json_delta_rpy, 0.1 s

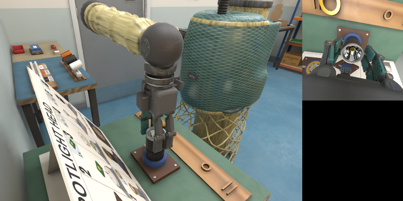R 654 247 99, 1 1 -100, 22 97 1, 62. Camera 904 517 420, -56 -66 -51, -77 63 3

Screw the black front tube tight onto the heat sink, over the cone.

{}
